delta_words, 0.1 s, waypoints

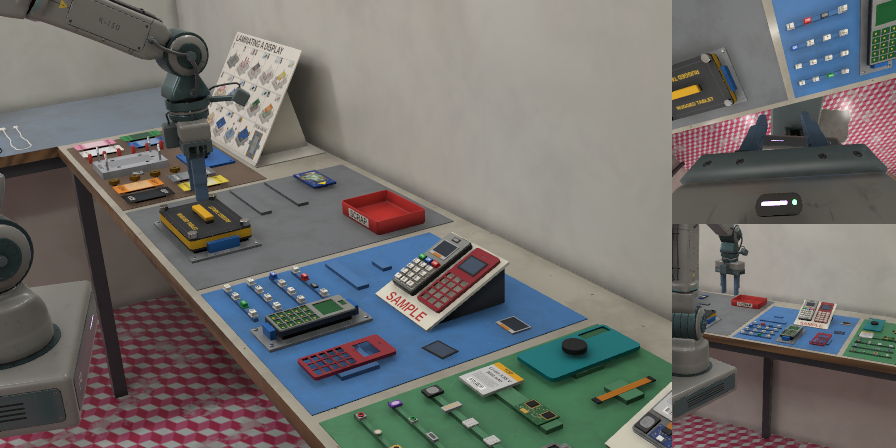R -259 453 1373, 0 100 0, 30 0 -95, 48. Base. Camera 631, -3 36 93, 100 7 0

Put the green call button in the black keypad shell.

R right 22 down 33 near 37 ccw 3 close 18
